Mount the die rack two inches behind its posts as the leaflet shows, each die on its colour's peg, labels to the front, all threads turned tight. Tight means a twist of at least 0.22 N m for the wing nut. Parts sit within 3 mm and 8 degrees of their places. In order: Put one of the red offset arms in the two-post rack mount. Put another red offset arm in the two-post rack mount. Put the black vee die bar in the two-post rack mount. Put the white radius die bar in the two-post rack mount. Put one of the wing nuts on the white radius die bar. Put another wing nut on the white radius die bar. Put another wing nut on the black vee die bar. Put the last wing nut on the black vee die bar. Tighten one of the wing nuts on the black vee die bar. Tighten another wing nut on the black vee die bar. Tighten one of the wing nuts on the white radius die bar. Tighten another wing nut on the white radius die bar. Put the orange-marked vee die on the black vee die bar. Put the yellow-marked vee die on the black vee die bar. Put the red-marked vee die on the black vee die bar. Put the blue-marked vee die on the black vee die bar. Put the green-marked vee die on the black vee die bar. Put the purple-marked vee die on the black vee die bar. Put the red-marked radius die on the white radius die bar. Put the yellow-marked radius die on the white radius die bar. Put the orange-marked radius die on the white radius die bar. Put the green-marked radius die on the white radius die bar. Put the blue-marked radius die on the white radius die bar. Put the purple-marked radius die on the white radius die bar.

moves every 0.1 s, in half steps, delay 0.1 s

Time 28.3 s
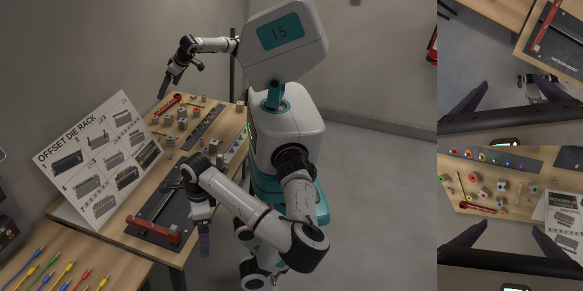C540 R442696589457588520457500410127e529661622 L479710403500600500486500599128e532657355

R498500498 B500500467
R498500498 B500500481
R498500498 L500500498
R498500498
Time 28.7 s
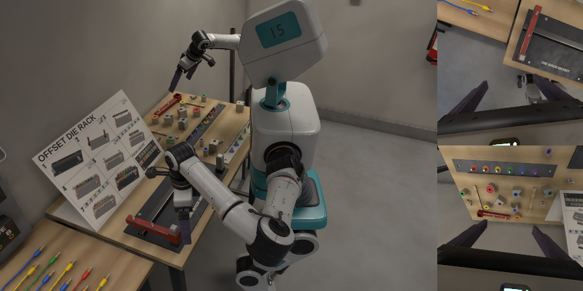C540 R451696599459588524449500414127e537660624 L472710411500600500495500600128e523657357

hold
R500500500
hold
hold
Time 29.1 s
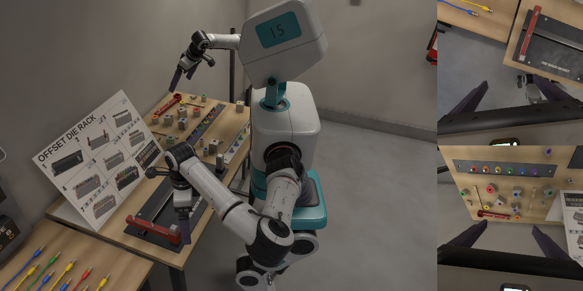C540 R451696598459588524450500414127e537660624 L472710410500600500495500600128e523657357

R496508510
R492520523
R489538547
R481552566
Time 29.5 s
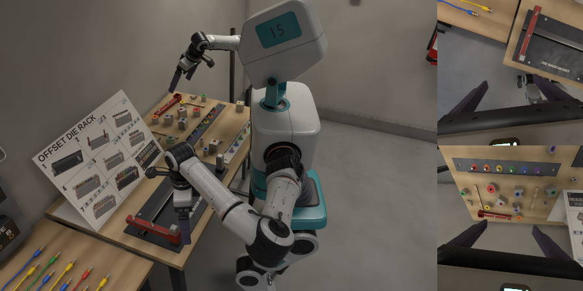C540 R449700604459588524450500414127e539663625 L472710410500600500495500600128e523657357

R477564579
R474572589
R473574593
R473574593
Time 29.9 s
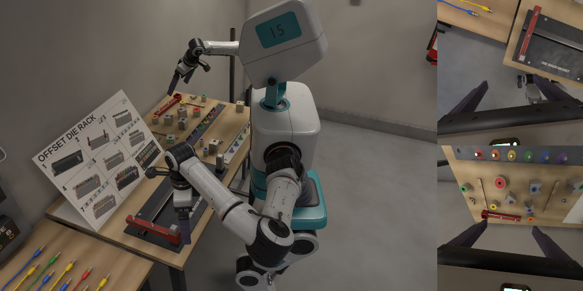C540 R444714620460588524450500414127e542669626 L472710410500600500495500600128e523657357

R473574593
R473574593
R474566585
R479558572
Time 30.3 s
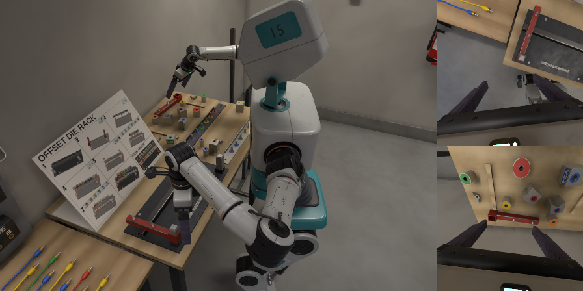C540 R438732643460588524450500414127e541672626 L472710410500600500495500600128e523657357

R484540550e486496496
R489522529e488496498
R494508513e494500499
Re498500500
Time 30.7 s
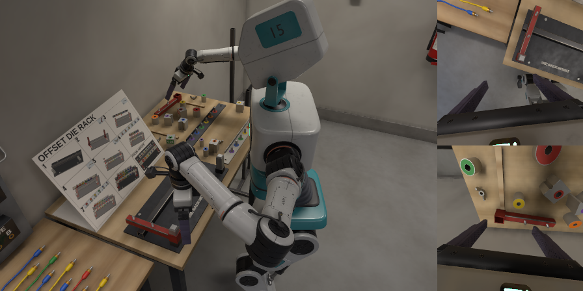C540 R436738651459588524450500414127e538672626 L472710410500600500495500600128e523657357

hold
hold
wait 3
R498508500
R494518501
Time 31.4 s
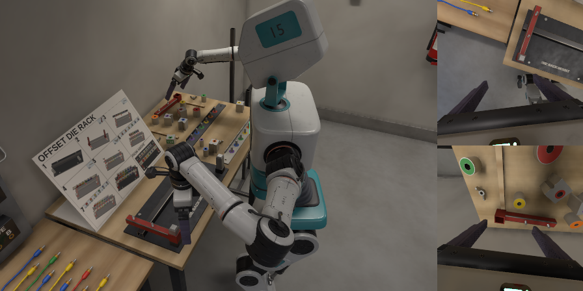C540 R435739651459588524450500414127e537672626 L472710410500600500495500600128e523657357

R487530504
R483538507
R485530506
R491520505
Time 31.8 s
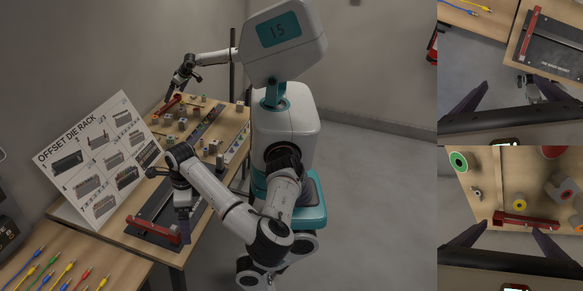C540 R433746652459588524450500414127e533672625 L472710410500600500495500600128e523657357

hold
R500502502
hold
R500500500500502500460
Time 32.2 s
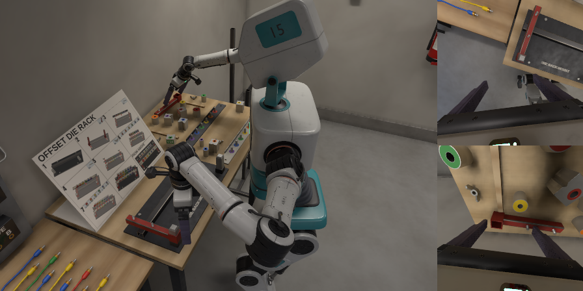C540 R432747652459588524450500414127e532672624 L472710410500600500495500600128e523657357

R500500500500502500460
R500500500500500500460
R500500500500500500460
R500500500500500500490
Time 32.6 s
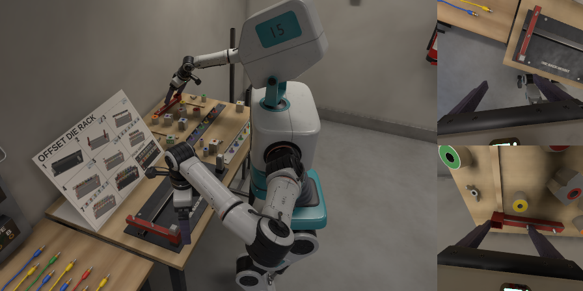C540 R432747652459588524449500414107e532672624 L472710410500600500495500600128e523657357

R500500500500500500490
R500500500500500500490
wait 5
R500488500
R500472498
R502448488500502502500
R508434473498506502500
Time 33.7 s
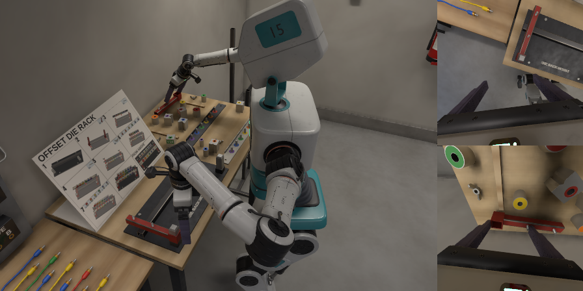C540 R432742651460588525448500414107e534671625 L472710410500600500495500600128e523657357

R515442444496514499500e512484502
R523458419494520497500e510482500
R530472399492524497500
R536478388491526494500
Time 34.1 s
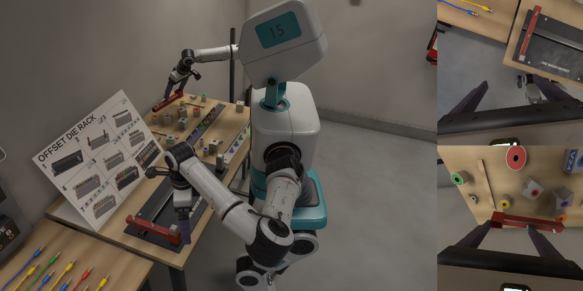C540 R437732635465589528437499423107e536669625 L472710410500600500495500600128e523658357

R537480384493528495500
R535480384492528497500
R537480384494528497500
R539482385495528495500
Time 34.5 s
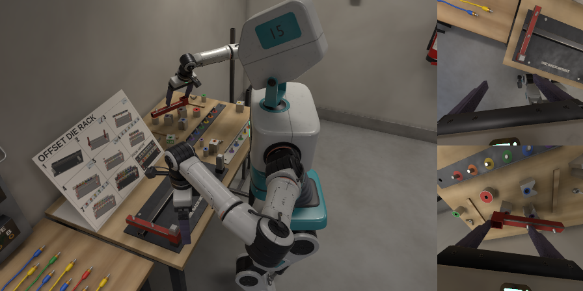C540 R444728613473591530423498436107e533666624 L472710410500600500495500600128e523658357

R539484385495530495500e447462475
R541486385494530497500e442460469
R543486385496532497500e437462462
R546488386497534495500e433462453
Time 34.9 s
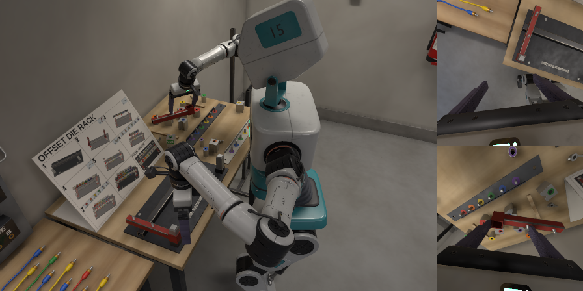C540 R454724585484593534409499459107e518656616 L472710410500600500495500600128e523657357

R548488386499534496500e430460442
R548490386500534498500
R550492388500536498500
R554494387500538498500
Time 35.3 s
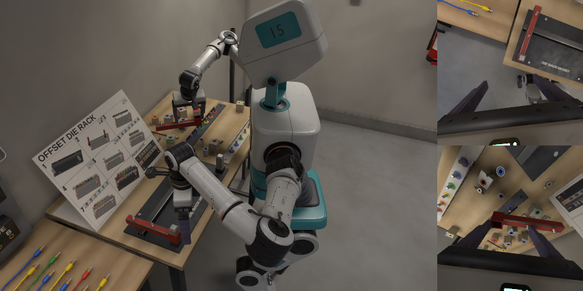C540 R465722561495592538401501485107e502648602 L472710410500600500495500600128e523657357

R556494387502538498500e437470409
R556494389504538499500e445470400
R558496390506540499500e452476397
R559498394508540499500e458484394
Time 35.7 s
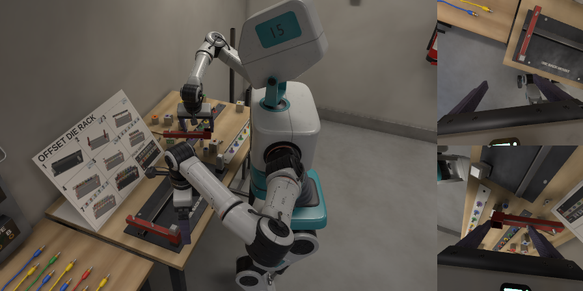C540 R476721539506591541401502511107e492643586 L472710410500600500495500600128e523657357

R556498404508536499500e469488402
R548500416506532499500e481492416
R534500441504522501500
R520500465504512501500
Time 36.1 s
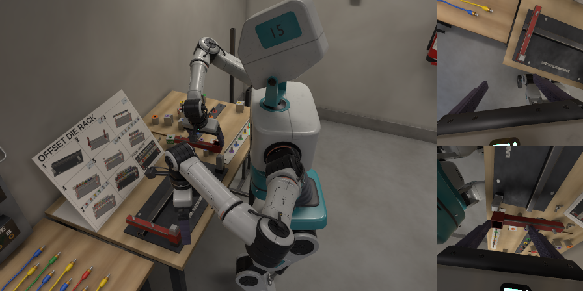C540 R487721520518588544407501536107e485640564 L472710410500600500495500600128e523657357

R509500483502506500500
R503500494
hold
hold
hold
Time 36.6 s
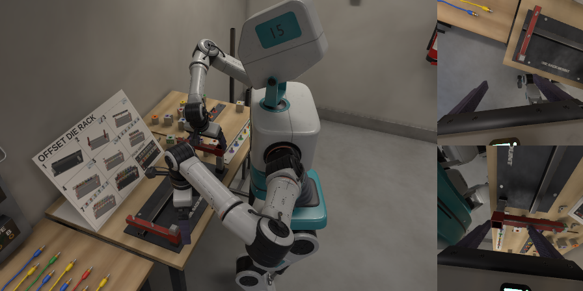C540 R489721517519588544408501540107e484640559 L472710410500600500495500600128e523657357

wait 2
R502504502500502502500
R502512502
R500516502
R500518500
R500524498
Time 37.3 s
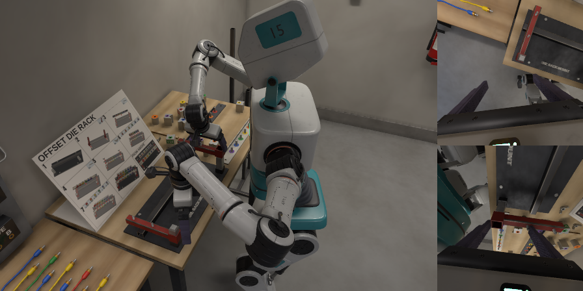C540 R489724517519588543409500540107e483642560 L472710410500600500495500600128e523658357

R500530500
R500538500
R500544500
R500540500
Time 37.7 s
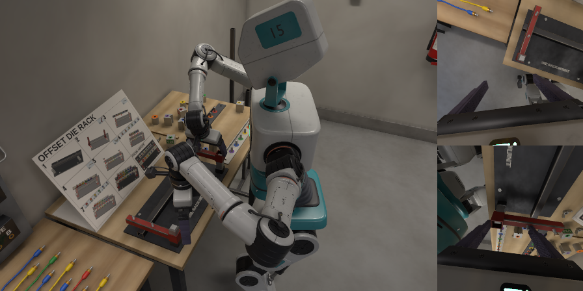C540 R489732517519588543409500541107e481646558 L472710410500600500495500600128e523658357

R500532500
R500522500
R500512500
R500504500
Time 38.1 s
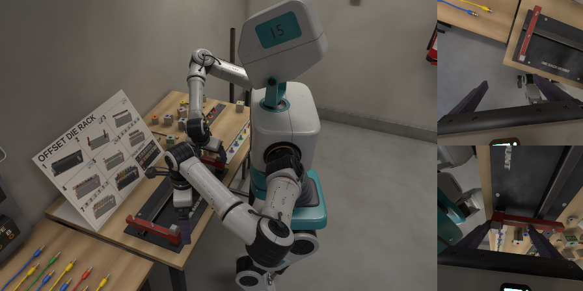C540 R489738517519588543409500540107e480649557 L472710410500600500495500600128e523658357

hold
hold
R500502502500500500515
hold
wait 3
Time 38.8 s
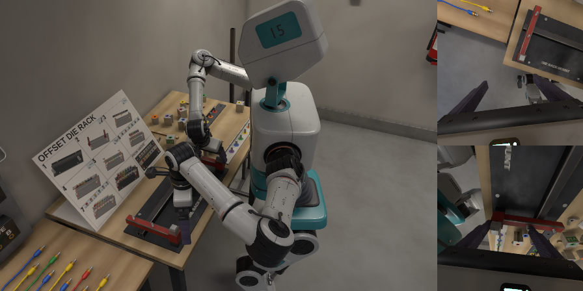C540 R489739517519588543409500540115e480650557 L472710410500600500495500600128e523657357

hold
hold
hold
R500486498
R500474500500500500460
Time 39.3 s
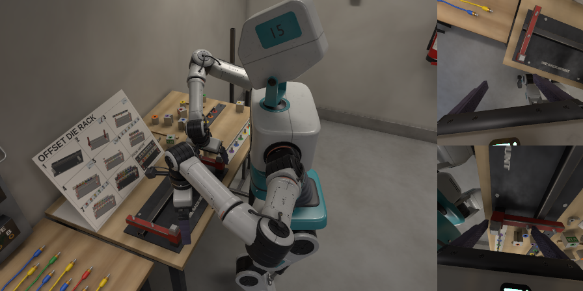C540 R489739517519588543408500540122e480650557 L472710410500600500495500600128e523658357

R499468508500504502460
R497468520499510506460
R493482543496522510500
R489500569496534515471e529482586
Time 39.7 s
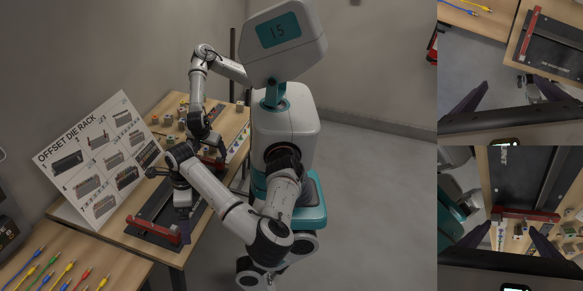C540 R490733519520590540411499546100e482646561 L472710410500600500495500600128e523658357

R461502617501544522500e547484615
R494504509498500500500 B500500500
R489502502511480498497e483502453
R484502499 B500499500
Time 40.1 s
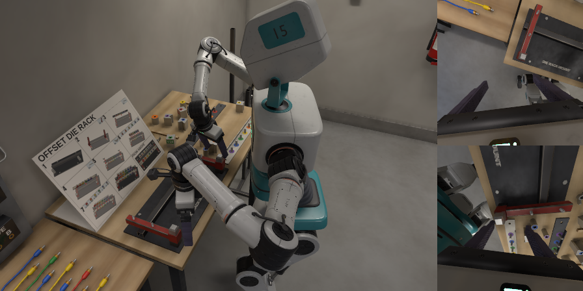C540 R494734521526594523424505565087e486645576 L473710409499600501495499600128e524657357

hold
hold
R493502507 L500500498
R495502505
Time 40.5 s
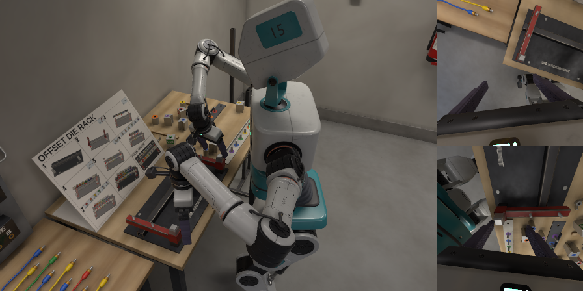C540 R493733520523593529419502558090e484645571 L472710410500600500495500600128e524657357

R495502503
R498502502
R498502500
R498502500502500500528
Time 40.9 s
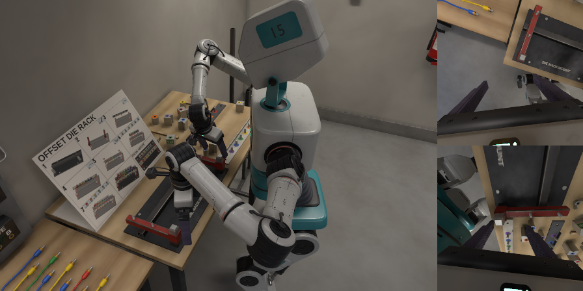C540 R493733520522593530419501558089e484645570 L472710410500600500495500600128e524658357

hold
hold
R500500502
L500500502
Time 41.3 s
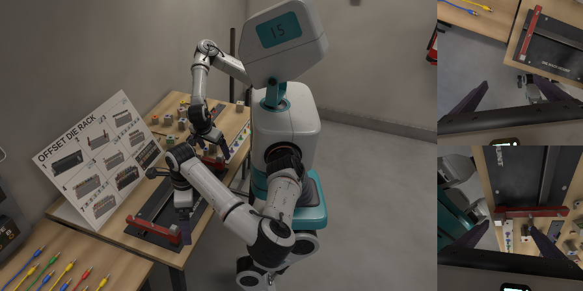C540 R493733520523593531419501558118e484645570 L472710409500600500495500600128e524658357

hold
R500492500
R500478500
R500466500
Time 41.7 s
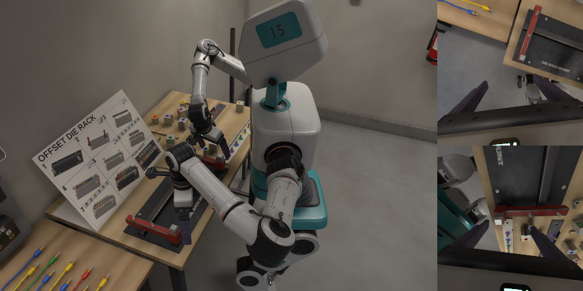C540 R493732520522593531419501558118e484645570 L472710410500600500495500600128e524657357

R500462500
R500470500
R500484500
R502496500500500500500
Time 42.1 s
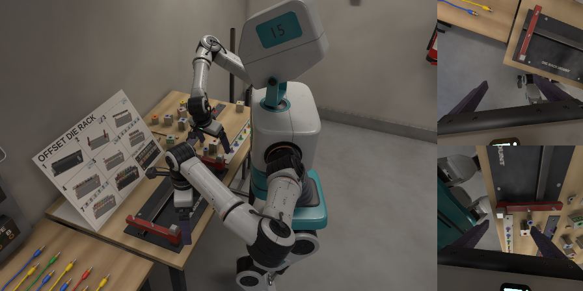C540 R493725520522593531419500558118e487641571 L472710410500600500495500600128e524657357

R500500500
hold
R499502506500502502462e506494503
R497506518499508504500e511494518
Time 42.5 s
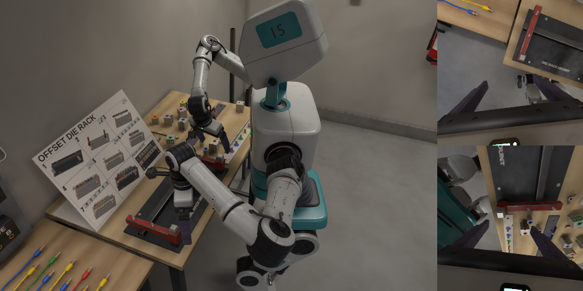C540 R493725521522593530419500558118e487640572 L472710410500600500495500600128e524657357

R491508541499520506500e519500546
R485514570498532510500e534504580
R479520594498544512500e550512603
R477522608498552514500e567520614
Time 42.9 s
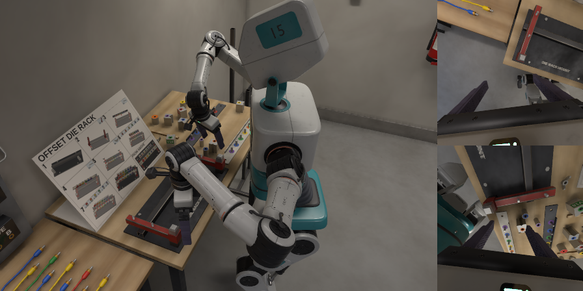C540 R489728535522595524435496576080e495642588 L472710410500600500495500600128e524658357

R476524616498556514500e581530614
R475524618498558512500e587538603
R473524617498558510500e589554593
R473524619497558508500e588568581
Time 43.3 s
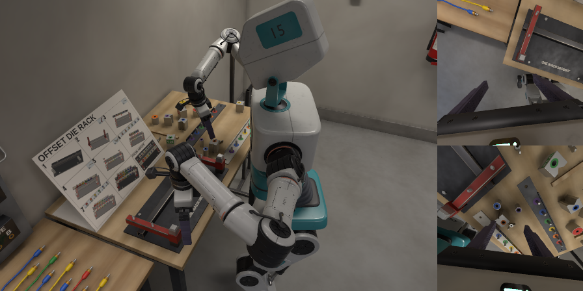C540 R484733561521597511475495597080e514651612 L472710410500600500495500600128e524658357

R475526622497558506500
R475526622499558504500
R474522615499556504500e558548529
R477520606498550502500e542540519
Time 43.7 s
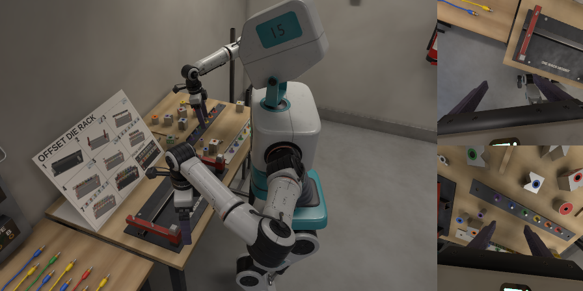C540 R478739587520598498519498598080e531664623 L472710410500600500495500600128e524657357

R482516586498542500500
R487510557500528500500
R491506531502514500500
R494502513
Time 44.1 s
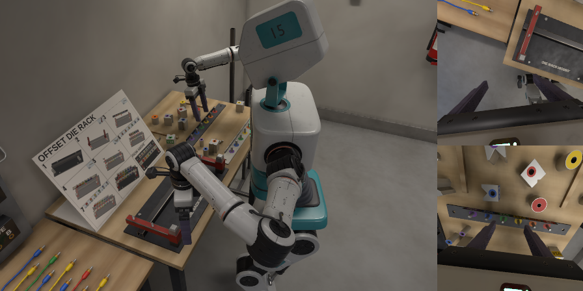C540 R475742600519598492541499591080e535668624 L472710410500600500495500600128e524657357

R497500504502502500500
hold
hold
hold
hold
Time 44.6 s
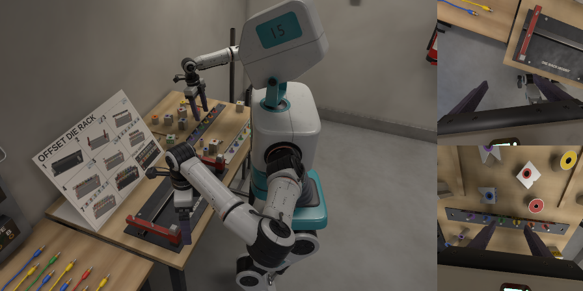C540 R475742601519598493542499591080e535668624 L472710410500600500495500600128e524657357

hold
R502510498
R507524497
R509538495
R509546495
